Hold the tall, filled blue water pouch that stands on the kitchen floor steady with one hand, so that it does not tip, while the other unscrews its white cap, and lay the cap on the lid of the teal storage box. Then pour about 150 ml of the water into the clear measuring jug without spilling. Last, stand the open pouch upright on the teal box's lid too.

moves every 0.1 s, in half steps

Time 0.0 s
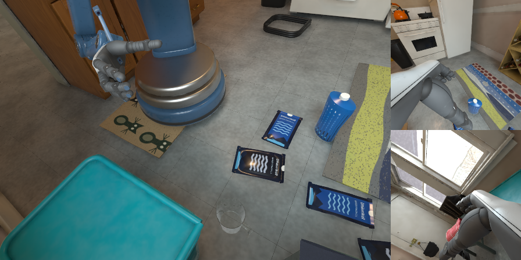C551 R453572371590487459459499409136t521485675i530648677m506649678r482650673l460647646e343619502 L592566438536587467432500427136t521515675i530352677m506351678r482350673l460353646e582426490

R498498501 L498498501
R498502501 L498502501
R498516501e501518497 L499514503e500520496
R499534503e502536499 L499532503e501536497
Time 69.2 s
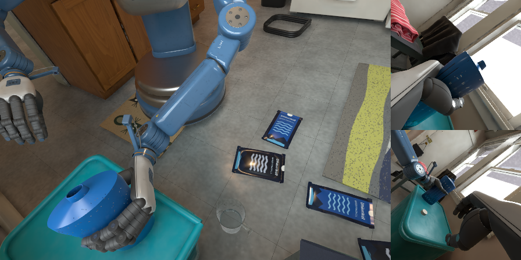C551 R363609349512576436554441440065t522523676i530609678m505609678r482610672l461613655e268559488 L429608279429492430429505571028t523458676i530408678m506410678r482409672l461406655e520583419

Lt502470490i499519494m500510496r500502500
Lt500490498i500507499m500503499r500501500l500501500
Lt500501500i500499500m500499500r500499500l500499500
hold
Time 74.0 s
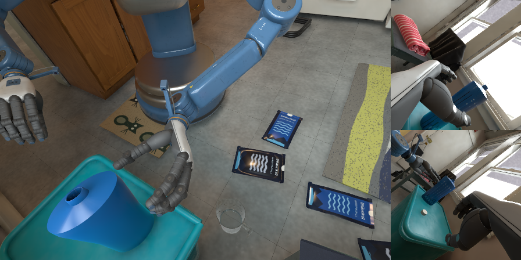C551 R363609349513576436554441440065t522523676i530609678m505609678r482610672l461613655e268559488 L454603303430493429429505570123t521506677i530362678m506362678r482361672l460361650e555582430

L559468559
L553468551
L544472542
L532478532
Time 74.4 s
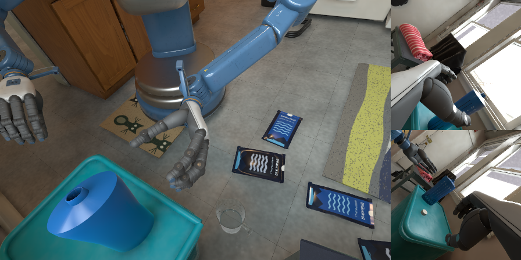C551 R363609349513576436554441440065t522523676i530609678m505609678r482610672l461613655e268559488 L464597314430493429429505570123t521506677i530362678m506362678r482361672l460361650e569578438

L521486523
L512492512
hold
hold
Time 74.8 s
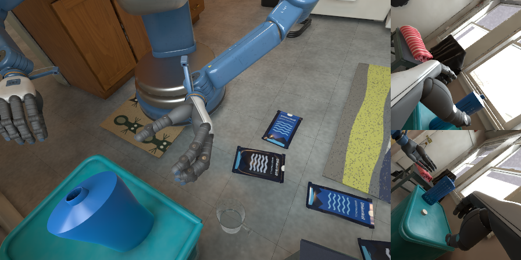C551 R363609349512576436554441440065t522523676i530609678m505609678r482610672l461613655e268559488 L466596316429493430429506571123t521506677i530362678m506362678r482361672l460361650e573577440

hold
hold
hold
hold
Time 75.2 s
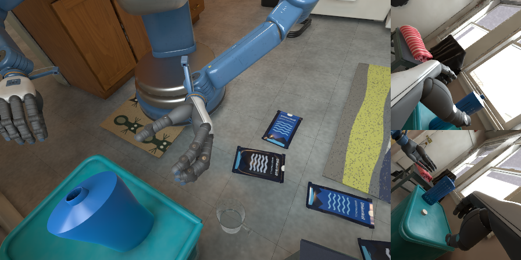C551 R363609349512576436554441440065t522523676i530609678m505609678r482610672l461613655e268559488 L466596316429492430430506571123t521506677i530362678m506362678r482361672l460361650e573577440

hold
hold
hold
hold
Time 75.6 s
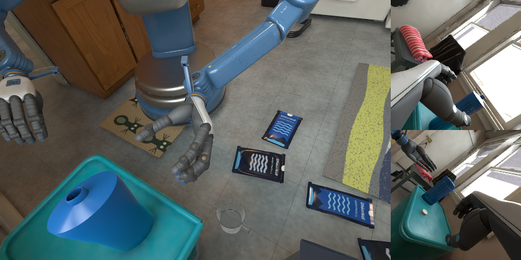C551 R363609349512576436554441440065t522523676i530609678m505609678r482610672l461613655e268559488 L466596316429492430430506571123t521506677i530362678m506362678r482361672l460361650e573577440

hold
hold
hold
hold
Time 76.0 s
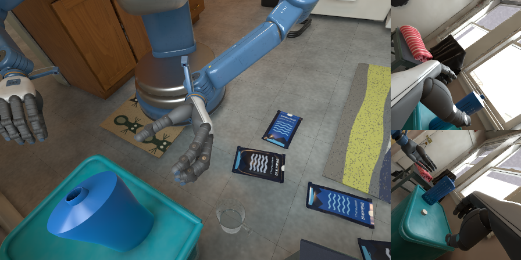C551 R363609349512576436554441440065t522523676i530609678m505609678r482610672l461613655e268559488 L466596316429492430430506571123t521506677i530362678m506362678r482361672l460361650e573577440

hold
hold
hold
hold
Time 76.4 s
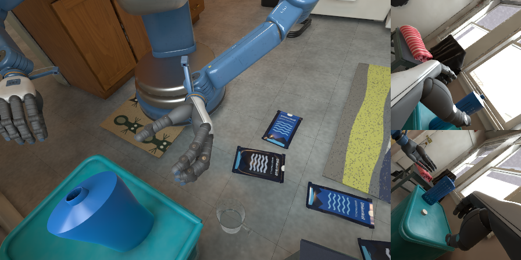C551 R363609349512576436554441440065t522523676i530609678m505609678r482610672l461613655e268559488 L466596316429492430430506571123t521506677i530362678m506362678r482361672l460361650e573577440

done
